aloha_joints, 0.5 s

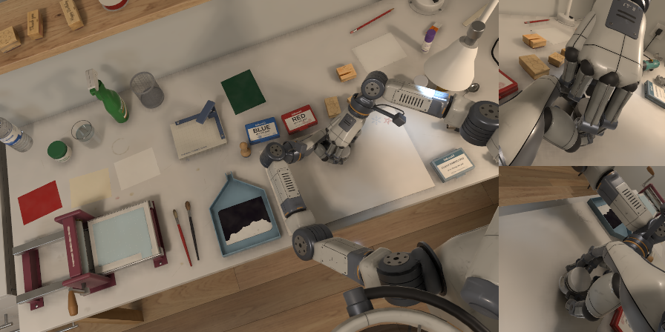R joints 77 -4 -77 44 106 -76 -72, 455 123 51, 0 0 -100, -42 91 0, 53, tips 15 12 124, 24 82 125, 5 79 124, -10 41 61, -22 40 56. L joints 36 28 -15 60 96 -90 -19, 452 129 26, -51 -66 -55, -78 62 -1, 34, tips 14 -21 124, 24 -69 126, 7 -71 126, -10 -43 56, -22 -42 50. Torso joints 468. Camera 19 380 1171, 39 1 -92, -30 -94 -14
[0.627, 0.493, -0.267, 1.047, 1.672, -1.564, -0.334, 0.36, 0.014, -0.021, 0.124, 0.024, -0.069, 0.126, 0.007, -0.071, 0.126, -0.010, -0.043, 0.056, -0.022, -0.042, 0.050, 1.343, -0.078, -1.350, 0.774, 1.851, -1.332, -1.251, 0.55, 0.015, 0.012, 0.124, 0.024, 0.082, 0.125, 0.005, 0.079, 0.124, -0.010, 0.041, 0.061, -0.022, 0.040, 0.056, 0.468]

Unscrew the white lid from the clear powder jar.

[0.636, 0.489, -0.274, 1.040, 1.665, -1.565, -0.329, 0.20, 0.014, -0.037, 0.121, 0.023, -0.063, 0.124, 0.007, -0.063, 0.124, -0.010, -0.044, 0.055, -0.022, -0.042, 0.050, 1.374, 0.110, -1.455, 1.181, 1.721, -1.040, -0.639, 0.64, 0.015, 0.013, 0.124, 0.023, 0.084, 0.125, 0.008, 0.095, 0.125, -0.010, 0.041, 0.066, -0.022, 0.040, 0.058, 0.467]
